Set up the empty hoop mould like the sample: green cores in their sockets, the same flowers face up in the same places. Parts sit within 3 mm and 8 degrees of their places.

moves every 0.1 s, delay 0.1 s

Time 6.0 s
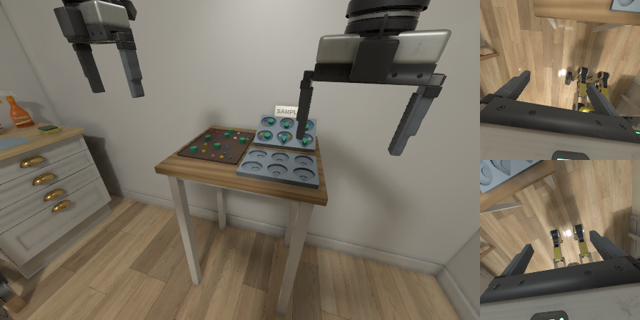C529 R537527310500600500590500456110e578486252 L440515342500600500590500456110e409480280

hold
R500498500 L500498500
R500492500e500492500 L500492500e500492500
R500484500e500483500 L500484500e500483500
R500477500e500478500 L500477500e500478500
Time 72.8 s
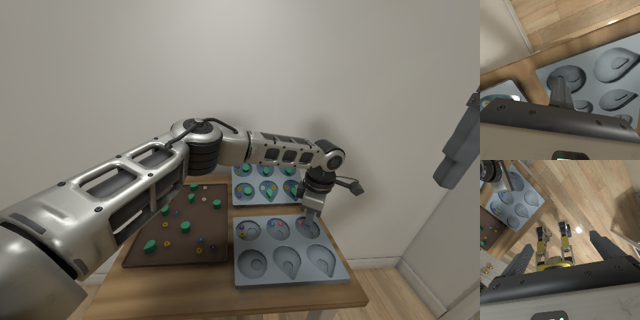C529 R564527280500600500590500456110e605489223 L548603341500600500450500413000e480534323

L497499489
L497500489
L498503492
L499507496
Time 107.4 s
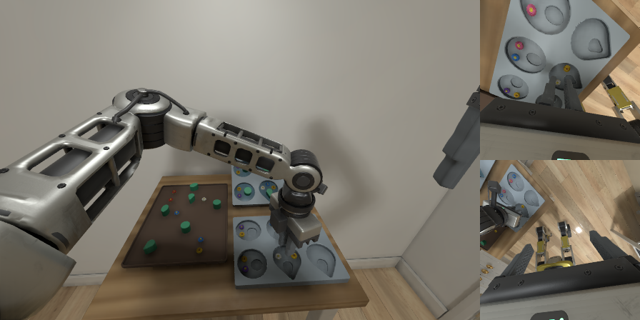C529 R564527280500600500590500456110e605489223 L525598318500600500538500407017e458523327

L452491510500489500500e451492496
L450496511499489500500
L450498511499489500500
L449500511500489501500
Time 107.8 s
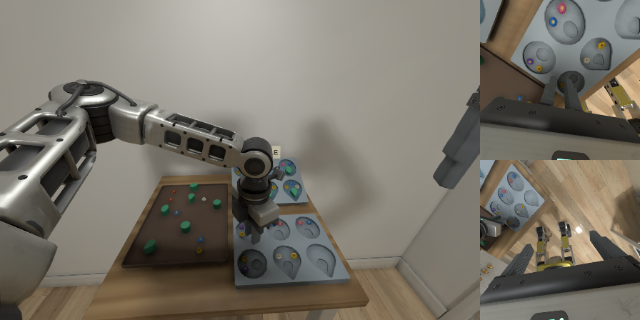C529 R564527280500600500590500456110e605489223 L504594323501600500552499415017e437520326

L450502511500489501500
L452505511500489501500e455508481
L454508510500489500500e460510479
L463510508500491500500e467510481
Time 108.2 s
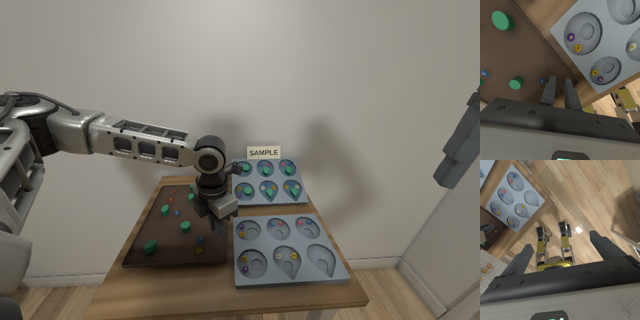C529 R564527280500600500590500456110e605489223 L482596327500600500566500425017e415523319

L475511505500494501500
L488509503500497501500
L496505501
hold
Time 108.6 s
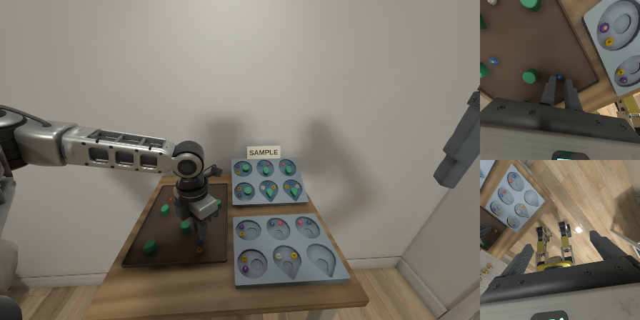C529 R564527280500600500590500456110e605489223 L473600329500600500572500430017e405527313

L500500500
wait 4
L500505500500500500506
L500511500
L500514500
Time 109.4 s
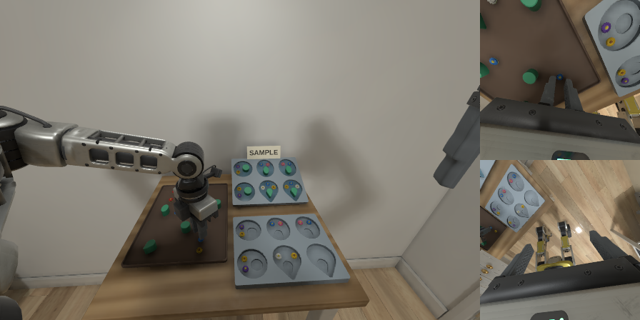C529 R564527280500600500590500456110e605489223 L473600329500600500572500430023e405527313

L500513500
L500509501
L500505500
L500503500
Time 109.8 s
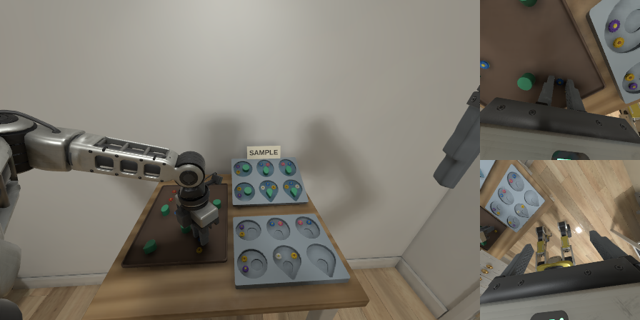C529 R564527280500600500590500456110e605489223 L473606330500600500572500430023e406529314

L500501500
hold
hold
L500500500500500500490
hold
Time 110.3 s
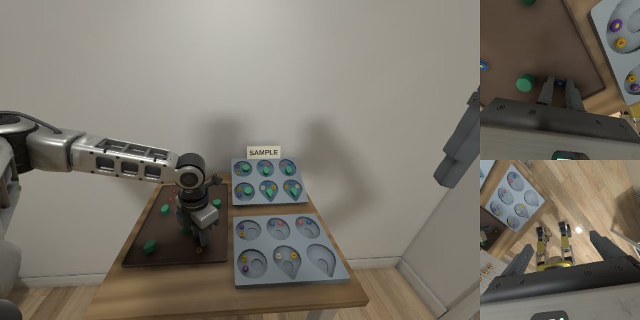C529 R564527280500600500590500456110e605489223 L473606329500600500572500430023e406529314

hold
hold
L500497500
L500492500
L503487500500502500500
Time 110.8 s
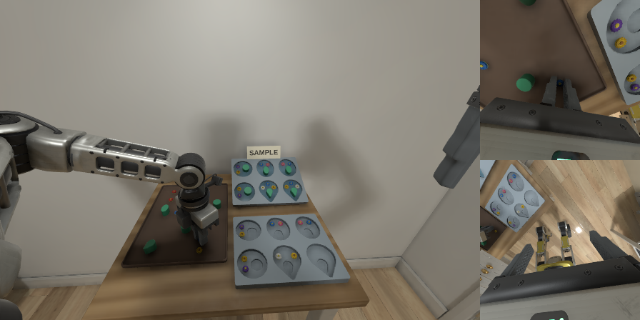C529 R564527280500600500590500456110e605489223 L473606329500600500572500430014e406529314

L508484499500506500500
L518483496500510500500
L530483493500514500500e525485514
L541486491500516500500
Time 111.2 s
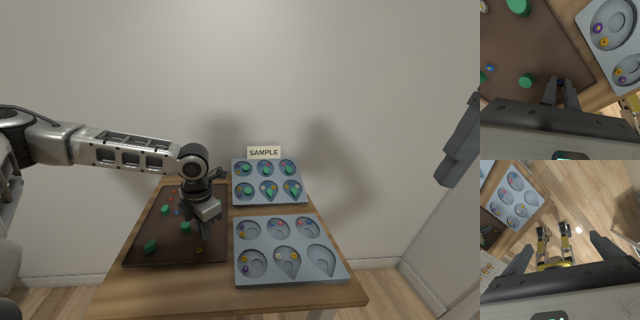C529 R564527280500600500590500456110e605489223 L477600329500600500566500425014e409526315

L546489491500517500500
L547493490500517500500
L547496489500517500500
L548498489500517500500e548493511
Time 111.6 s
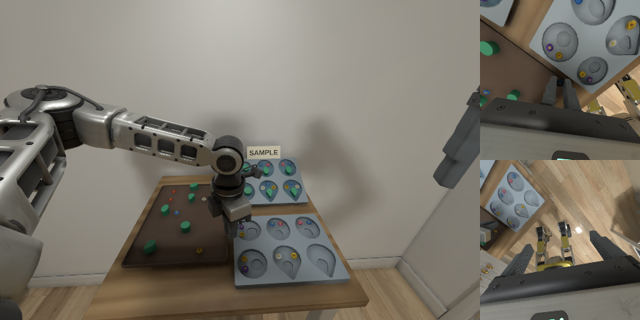C529 R564527280500600500590500456110e605489223 L496595325500600500545500411014e426521323

L548500490500516499500
L546503491500516499500
L543506491500517499500
L535508492500514500500
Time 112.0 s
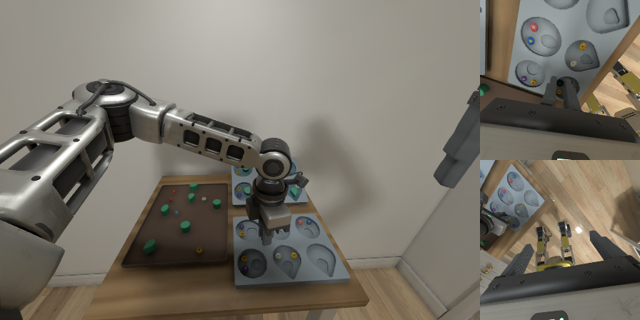C529 R564527280500600500590500456110e605489223 L516594320500600500521500402014e447520327

L523510495500509500500
L511509498500505499500
hold
L500501500
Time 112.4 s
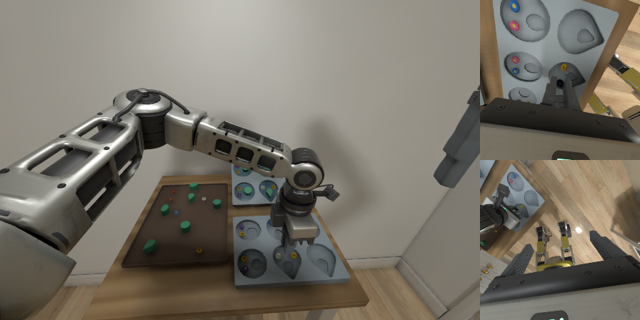C529 R564527280500600500590500456110e605489223 L527598318500600500506500400014e458523327

hold
hold
hold
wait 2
L500506500
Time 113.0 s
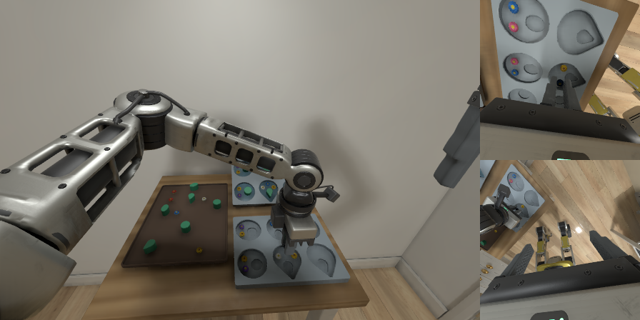C529 R564527280500600500590500456110e605489223 L527598318500600500506500400014e458523327

L500512500e504502500
L500514500
L501513500
L500511500
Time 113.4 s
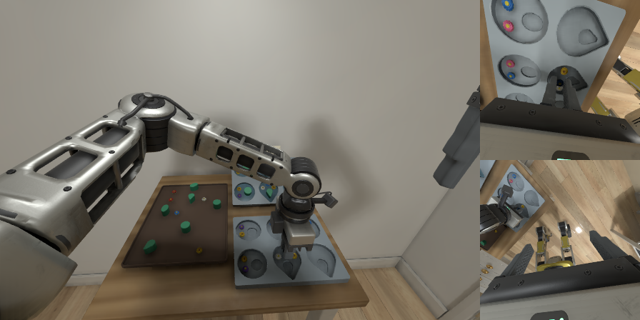C529 R564527280500600500590500456110e605489223 L527603318500600500506500400014e459524327

L500506500
L500502500
hold
hold
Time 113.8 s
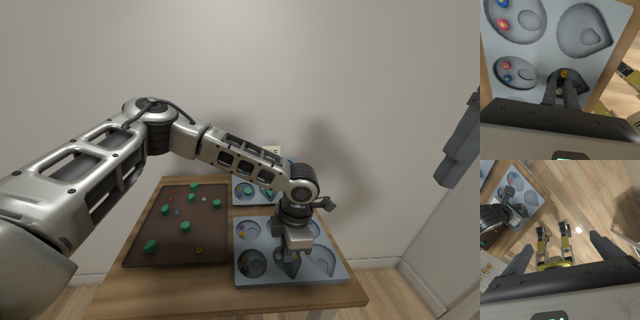C529 R564527280500600500590500456110e605489223 L527606318500600500506500400014e460526328

L500500500500500500503
hold
hold
L500495500
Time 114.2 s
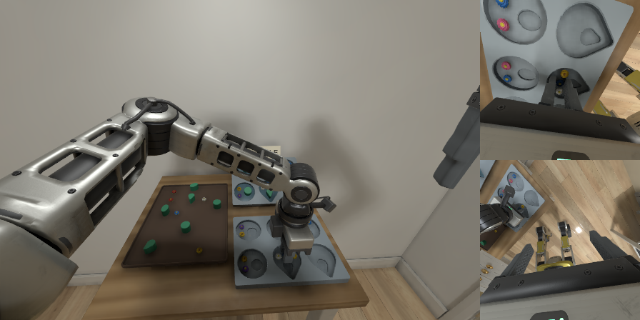C529 R564527280500600500590500456110e605489223 L527606318500600500506500400017e460526328

L500491500
L500493500
hold
hold
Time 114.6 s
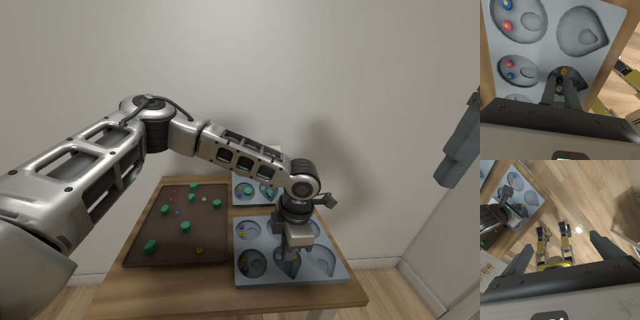C529 R564527280500600500590500456110e605489223 L527603318500600500506500400017e459525328

L500500500500500500483
hold
hold
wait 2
L500500496
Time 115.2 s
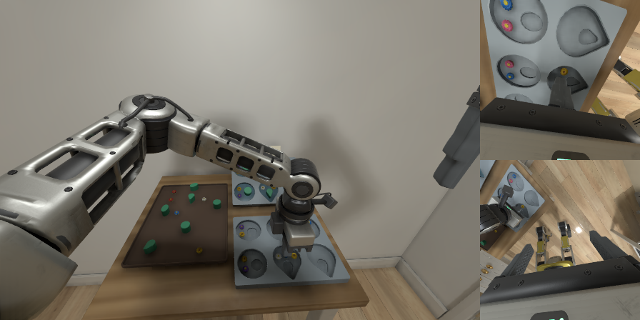C529 R564527280500600500590500456110e605489223 L527603318500600500506500400000e459525328

L500499491
L501499488
L501501489
L500505493
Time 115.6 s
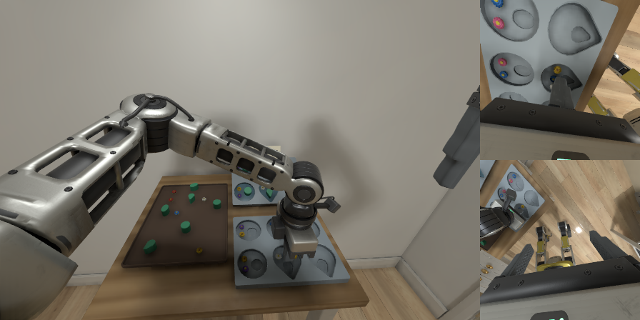C529 R564527280500600500590500456110e605489223 L527603314500600500506500400000e460525327

L500508498
L500507504
L500503508
L499501508
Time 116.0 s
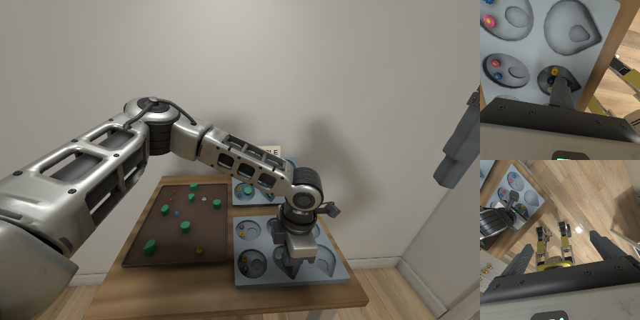C529 R564527280500600500590500456110e605489223 L527606314500600500506500400000e461526328

L499500506
hold
L500499501
L500495499
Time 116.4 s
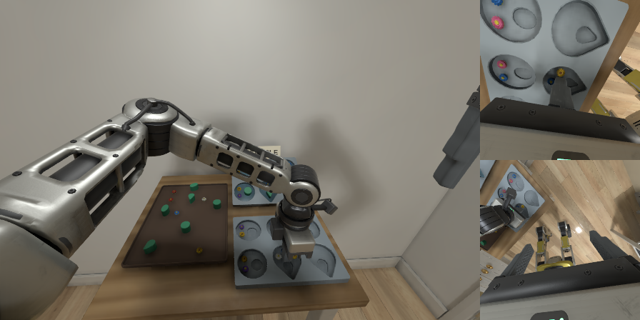C529 R564527280500600500590500456110e605489223 L527606316500600500506500400000e460527328

L500491498
L500493498
hold
hold
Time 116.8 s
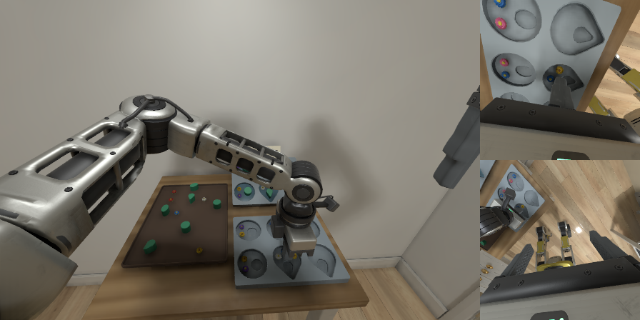C529 R564527280500600500590500456110e605489223 L527603316500600500506500400000e459525328

L498495500500500501523
L494490501
L483485502e480488500
L471484504e469486499
L460486505
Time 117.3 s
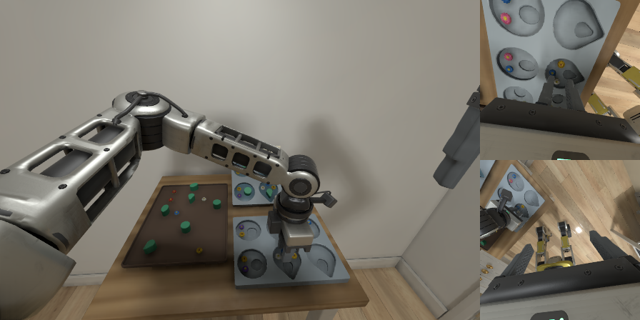C529 R564527280500600500590500456110e605489223 L524599316500600500506500400023e456523327

L454491505
L451494506500500500500
L450497506
L451500506e449502485
